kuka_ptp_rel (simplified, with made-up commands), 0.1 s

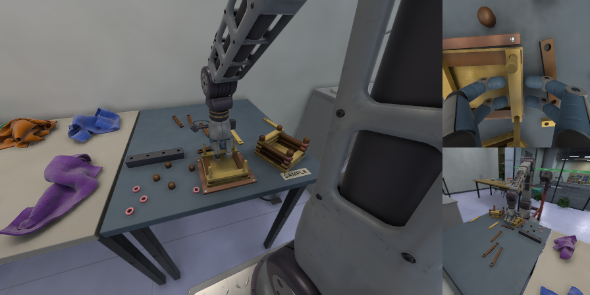R joints -4 6 125 0 48 12, 711 28 18, 0 0 -100, 99 -12 0, 28, tips 19 -23 130, 18 21 130, -18 22 131, -18 -22 130. Torso joints 192. Base. Head -20 39. Camera 330 161 375, 73 -27 -63, -34 -94 0

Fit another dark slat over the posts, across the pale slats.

PTP_REL {A1 0.01, A2 -0.08, A3 -0.10, A4 0.00, A5 0.17, A6 -0.01}
GRIP(30.1)
SET_thumb({thumb_x 0.0, thumb_y -0.9, thumb_z 0.0})
SET_index({index_x 0.0, index_y 1.6, index_z -0.1})
SET_middle({middle_x 0.0, middle_y 1.9, middle_z 0.2})
SET_ring({ring_x 0.0, ring_y -2.2, ring_z 0.1})
